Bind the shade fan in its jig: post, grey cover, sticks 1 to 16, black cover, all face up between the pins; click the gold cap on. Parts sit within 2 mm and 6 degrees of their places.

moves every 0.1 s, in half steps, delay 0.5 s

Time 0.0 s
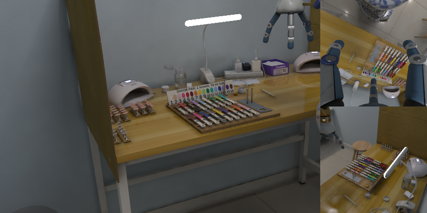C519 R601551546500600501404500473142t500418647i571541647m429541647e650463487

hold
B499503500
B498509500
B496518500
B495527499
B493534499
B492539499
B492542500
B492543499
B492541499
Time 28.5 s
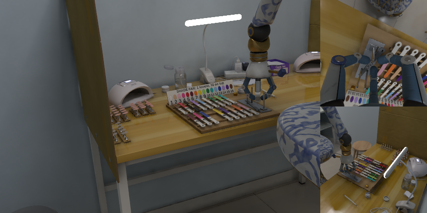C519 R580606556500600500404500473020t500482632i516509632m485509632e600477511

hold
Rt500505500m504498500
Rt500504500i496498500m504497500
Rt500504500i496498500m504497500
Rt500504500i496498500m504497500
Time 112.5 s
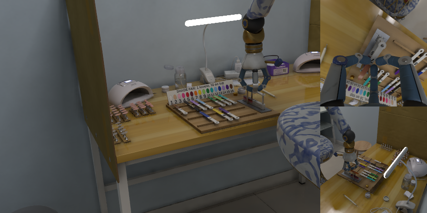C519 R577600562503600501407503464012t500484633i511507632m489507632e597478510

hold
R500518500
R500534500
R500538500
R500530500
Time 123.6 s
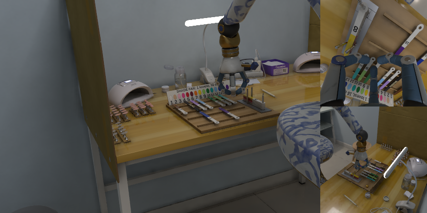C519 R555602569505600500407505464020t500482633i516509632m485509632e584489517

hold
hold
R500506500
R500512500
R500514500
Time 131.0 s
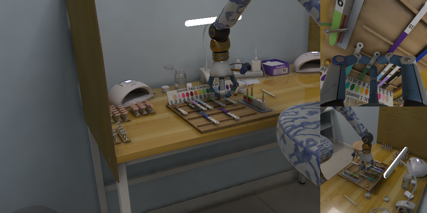C519 R547607573503600501407503464020t500482633i515509633m484509633e580495521

hold
R500506500
R500514500500502500500
R502516501
R502510501
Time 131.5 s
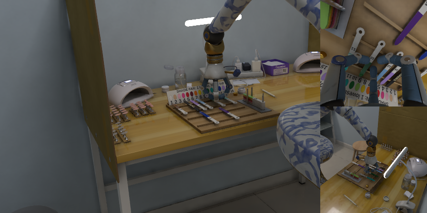C519 R544609577502600501407502464020t500482633i515509633m484509633e580497523

R501504498
hold
hold
Rt500503500i498499500m503499500
Rt500505500i496498500m505498500
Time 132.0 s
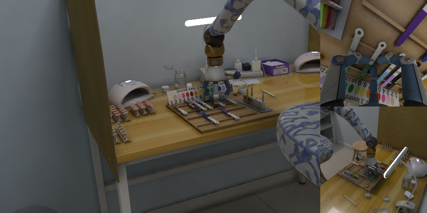C519 R545612577502600501407502465020t500482633i515509633m484509633e579499523

Rt500505500
Rt500500499i499500500m505497500
Rt500500499i501500499m505496499
Rm505496499
Rt500503498i497498498m501498497
Rm500498498
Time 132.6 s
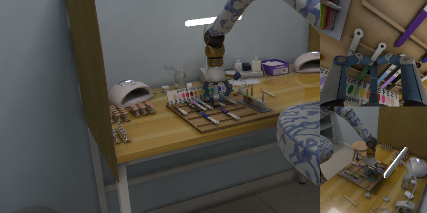C519 R545612577502600501407502464015t500485633i513508633m488508633e579499523

Rt500503499
Ri499498500
hold
hold
R500494500
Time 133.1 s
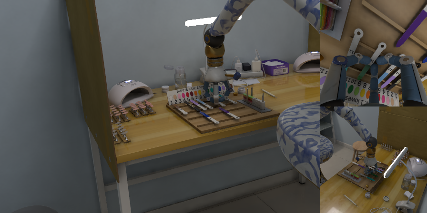C519 R545612577502600501407502464012t500484633i512508632m491507633e579499523

R503486499
R514476493501498498500e503480484
R529468484502498496500
R547462472502500494500
R563460464501500494500
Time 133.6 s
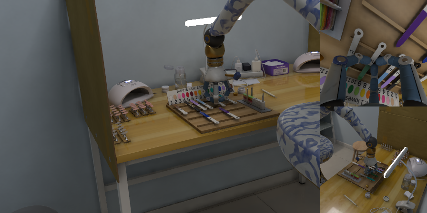C519 R545611577502600501407502465012t500484633i511508632m491507633e579498523

R574460460501498494500
R578462460
R577468459502498494500
R570476465501500494500
R557486474501500494500
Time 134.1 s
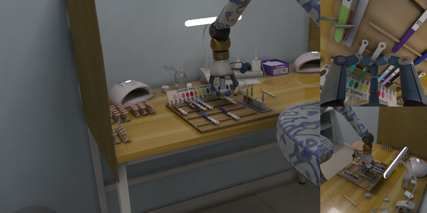C519 R554603571505600502407505464012t500484634i511507632m491507632e583489517

R540496487501498494500
R520500493
hold
hold
R500500500
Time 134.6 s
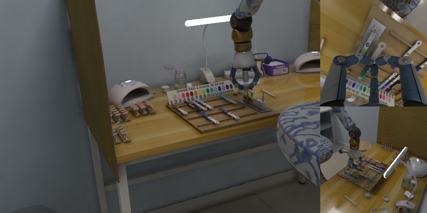C519 R572596562508600504408509463012t500484634i511507632m491507632e593478507

R502500501
R509502504498502499500
R517502505498504499500
R514506504
R504510502
R500512500
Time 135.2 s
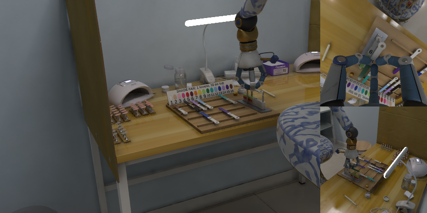C519 R575596561510599504408511462012t500484634i511507632m491507632e593477506

R500510500
R500508500t500504497i500497499m499497499
R500506500
R500506500
Rt500503498i499498499m501498499
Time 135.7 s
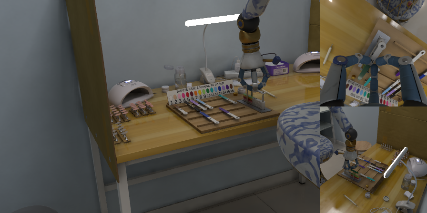C519 R577598562511599503408511464012t500484634i511507632m491507632e593478508

R500502500
hold
hold
hold
R500514500
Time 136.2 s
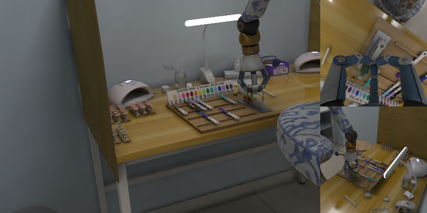C519 R577600562511599503408511464012t500484633i511507632m490507632e593479509

R500526500499502497500
R500528500
R500522500
R501512498t500502498i500499499m499499499
Rt500500499i503501500m496500500
Rt500498500i505502501m494502501
Rt500498500m494502501
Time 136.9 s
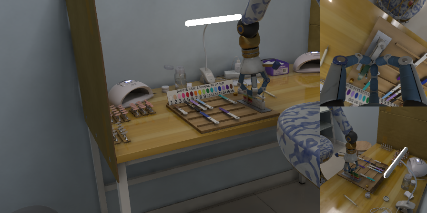C519 R577604562512599503407512464012t500484633i511507632m490507632e591481511

hold
R500500500
hold
hold
R500492500
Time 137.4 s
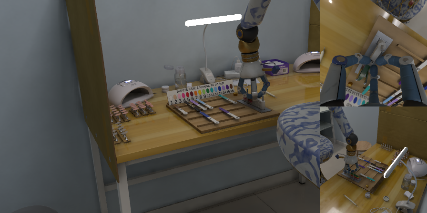C519 R577606562512599503407512464017t500483633i514508632m487508632e590482512

R497484501
R486474498499500502500
R468466497498500504500
R449462508499500506500
R436468527499500506500
R436494547498500506500
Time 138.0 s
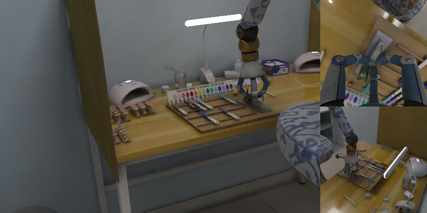C519 R577605562512599503407512464021t500482633i516509633m484509633e591481511

R444522563498500506500e469548546
R457540569499500506500
R469548563499500506500
R481544549499500506500
R490536533501500507500
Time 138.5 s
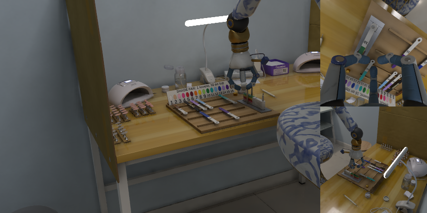C519 R564597567508600502407508464021t500482633i516509633m484509633e589482512

R495522515
R500508504501500503500
hold
hold
hold
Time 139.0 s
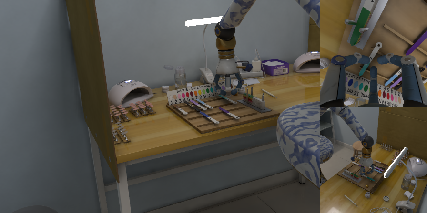C519 R556608581503600500407503464021t500482633i516509633m484509633e584495524

R500500500
R500504500
R500510500
R502514501500498500500
R503512499
R501508498
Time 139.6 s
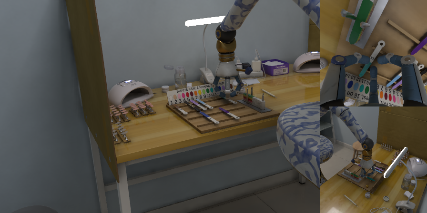C519 R556609581502600501407502464021t500482633i516509633m484509633e585496525

hold
hold
Rt500504500i498498500m503498500
Rt500506500i496497500m504497500
Rm504497500
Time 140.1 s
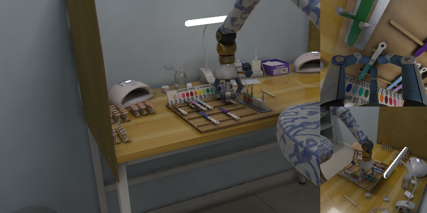C519 R556612581502600501407502463021t500482633i516509633m484509633e584497526

Rt500500499i499500500m505497500
Rt500500499m505496499
Rm505496499
Rt500503498i497498498m502498497
hold
hold
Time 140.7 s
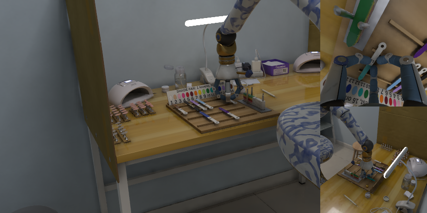C519 R556612581502600501407502463015t500485634i513508634m487508634e584497526

Rt500503499i499498499m500497499
Rm499497500
hold
hold
R500494500
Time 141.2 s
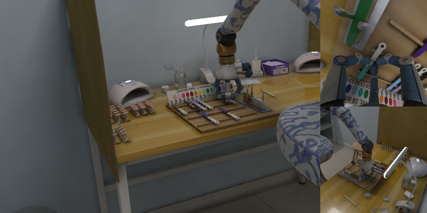C519 R556612581502600501407502463012t500484633i511508632m490508632e584497526

R500484500
R505464493501500498500
R513448484502500496500
R532440461502500494500
R550446441503500493500
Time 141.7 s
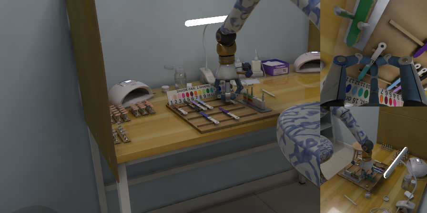C519 R556612581502600501407502463012t500484633i511508632m490507632e584497525

R562460427501500492500
R565476426501500494500
R557488444501500494500t500504498i501498500
R542494464501500494500
R523500482
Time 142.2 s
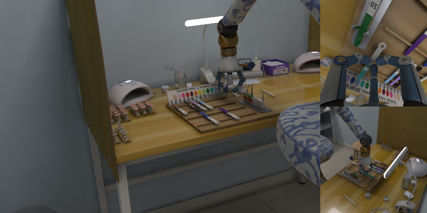C519 R561601576504600502407505463012t500484634i511507632m490507632e588486516

hold
R501500498499500497500
R500500500
R500500500
R502500501
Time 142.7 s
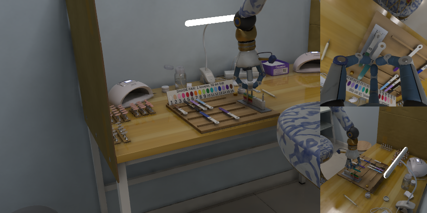C519 R574596562509599504407510463012t500484634i511507632m490507632e594477507

R507502503
R515504505
R514506504
R506508502
R500510500
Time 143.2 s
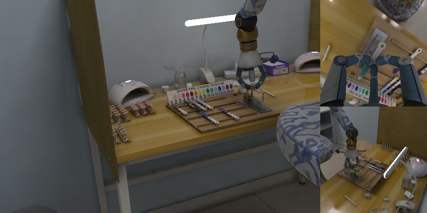C519 R575596561511599504408511463012t500484634i511507632m490507632e593477507

R500510500
R500508500
R500506500
R500506500
R500506500
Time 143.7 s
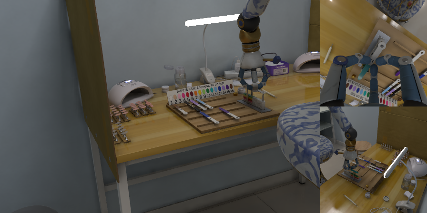C519 R577598562511599504408511463012t500484634i511507632m490507632e594478508

hold
hold
hold
R500510500
R500522500
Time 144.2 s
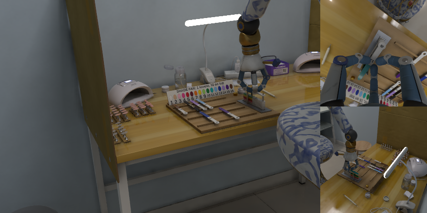C519 R577600562511599504408511463012t500484634i511507632m490507632e593479509

R500524500
R500518500t500503498m500498500
R501510498t500501499i500499500m500499500
R500504500t500499500i501500500m499500500
Rt500498500i501501500m499501500
Rt500497500i502501500m498501500
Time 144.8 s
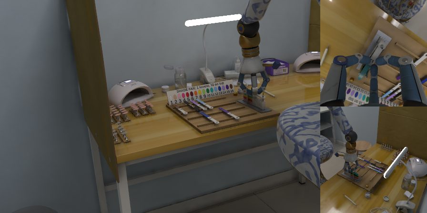C519 R577603562511599504408511463012t500484634i511507632m490507632e592480511

Rt500497500i503502500m497502500
Rt500499500m496502500
Rt500500499m497501500
Rt500501499i502500500
Rm499500500
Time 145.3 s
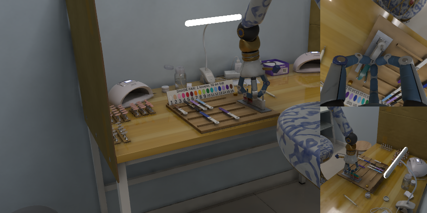C519 R577605562511599504408511463014t500483634i512508632m489508633e592481512

hold
hold
R500492500i500500501e494498493
R496486498
R474486495499502502500
R446490494498502504500
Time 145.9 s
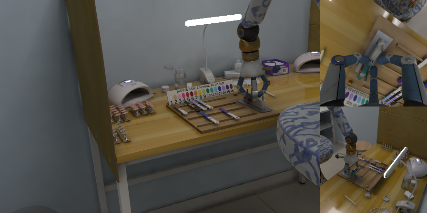C519 R577605562511599504408511463020t500482633i516509632m485509633e592481512

R417496501498500504500
R398500510498500506500
R393506521498500506500
R394512528498500506500
R398518534499500506500
R404522537499500506500
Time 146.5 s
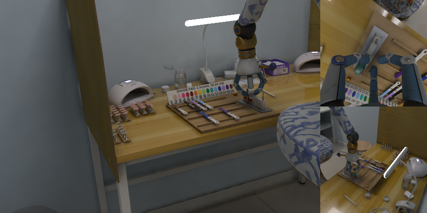C519 R569602561509600503407510464020t500482633i516509633m485509633e588482510

R423524532499500506500
R448522524499500506500
R475514513
hold
R499500502501500503500
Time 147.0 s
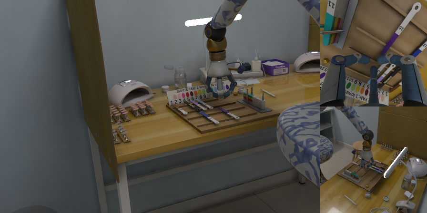C519 R542605568505600501407505464020t500482633i516509633m485509633e576494517

hold
R500500500
R499506497
R498512499
R500514500
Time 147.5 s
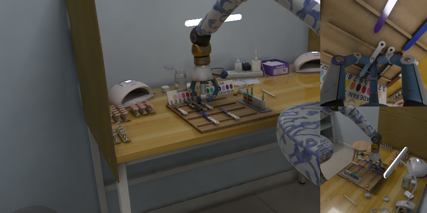C519 R532609572502600500407502464020t500482633i516509633m485509633e573500520

R500510500
R501506498
R500502500
hold
Rt500503500i497498500m502498500
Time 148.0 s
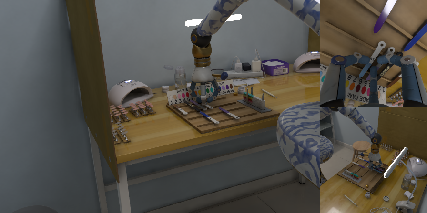C519 R532611572502600501407502464020t500482633i516509633m485509633e573501521

Rt500505500i495497500m504497500
Rt500505500m504497500
Rt500502500m504497500
Rt500500499i500500499m505497499
Rm505496499
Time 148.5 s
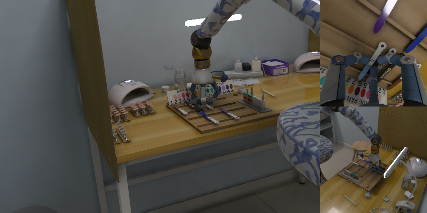C519 R532612572502600501407502464019t500482633i515509633m485509633e573501521

Rt500501499i499499499m501499499
Rt500504498i497497498m501498498
hold
hold
R500494500t500503498
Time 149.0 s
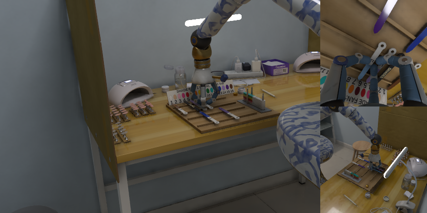C519 R532612572502600501407502464012t500483633i512508633m490507633e573501521

R503486499
R521474492501500498500
R544466484
R572464474502498496500
R591464470502498496500
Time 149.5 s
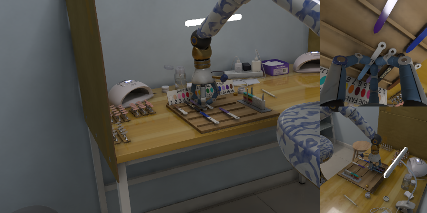C519 R532611572502600501407502464011t500484633i510507632m491507632e573501521

R601464467501498494500e546438463
R605466469e546444463
R603470473500500496500
R600476480501500494500
R581484489501498494500
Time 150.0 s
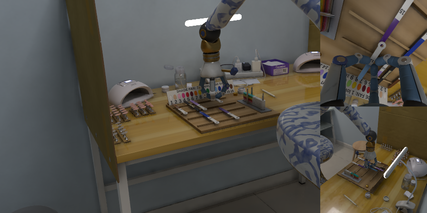C519 R546604567503600502407504463011t500483633i510507632m491507632e581489515

R556490496
R530494500
R511498500499500497500
hold
R500500500501500498500
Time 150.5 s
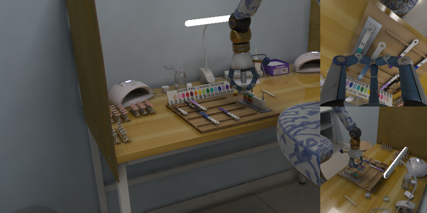C519 R571597561507600504408508462011t500483633i510507632m491507632e592478507

R500500500
hold
hold
R509502504499504502500
R517504507499506502500
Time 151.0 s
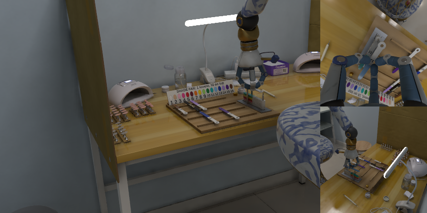C519 R575596561508600503408509462011t500483633i510507632m491507632e594477507

R514508504499504502500
R504510500
R500510500
R499510502
R500508500
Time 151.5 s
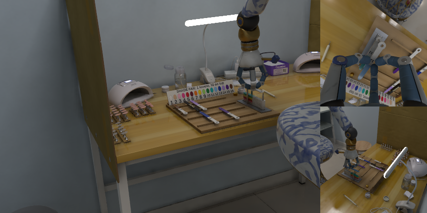C519 R576597562508600503407508464011t500483633i510507632m491507632e595477507

R500506500
R500506500
hold
R500502500
hold
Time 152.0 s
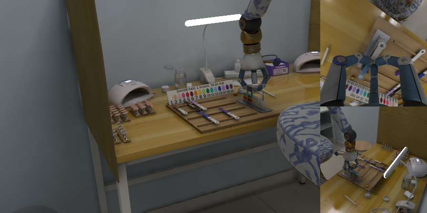C519 R577599562507600503407508464011t500483633i510507632m491507632e594478509

hold
R500510500
R500520500
R500522500
R500516500i499499499
Rt500501500i500499500m500499500
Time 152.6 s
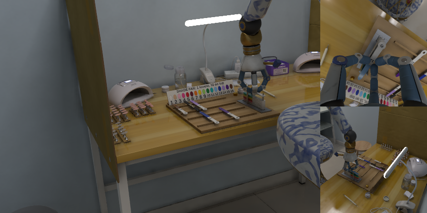C519 R577600562507600503407508464011t500483633i510507632m491507632e594478509

R500502500t500499500i501500500m499500500
Rt500498500i502501500m498501500
Rt500497500i503501500
Rt500497500i503502500m497502500
Rt500499500i504502500m495502500
